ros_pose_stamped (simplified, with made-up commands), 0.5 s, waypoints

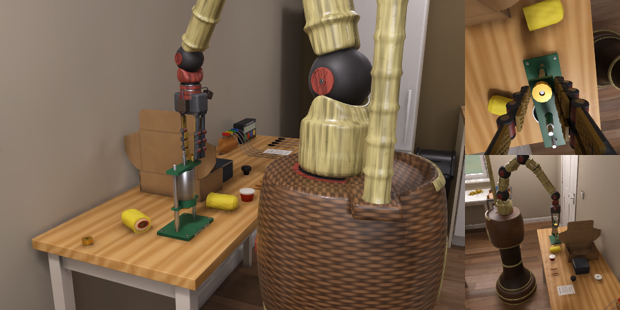R 446 -328 1093, 0 1 -100, -92 39 1, 36. Base. Camera 83 917 1432, 18 -95 -26, -98 -19 -1
pose: {position: {x: 0.4461, y: -0.3279, z: 1.0931}, orientation: {x: -0.553, y: 0.833, z: 0.003, w: 0.000}}
gripper: {position: 0.0365}
base: {forward: 0.0000, left: 0.0000, turn_left: 0.000}

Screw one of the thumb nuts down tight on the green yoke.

pose: {position: {x: 0.4466, y: -0.3274, z: 1.0936}, orientation: {x: -0.790, y: 0.613, z: 0.002, w: 0.001}}
gripper: {position: 0.0225}
base: {forward: -0.0001, left: -0.0003, turn_left: 0.001}
